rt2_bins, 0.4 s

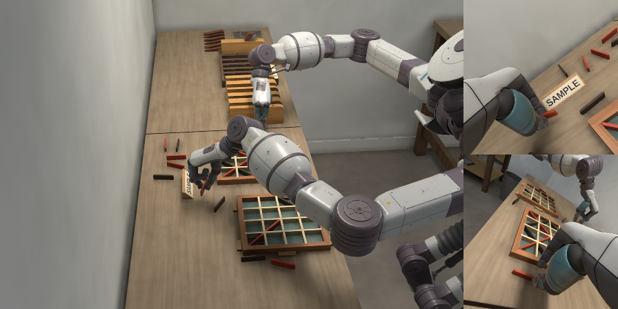R 681 -398 55, 2 9 -100, 22 97 9, 5, tips 21 40 153, 24 76 155, 9 54 93. L 908 -36 61, 7 -2 -100, -99 12 -7, 0, tips 21 -47 153, 25 -69 155, 9 -54 84. Base. Camera 898 1373 1109, -5 -83 -55, -100 7 -2

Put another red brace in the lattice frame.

0 127 128 128 128 128 128 244 128 128 128 128 128 128 128 128 128 80 159 139 128 129 179 255 128 128 128 128 128 128 128 128 128 128 128 128
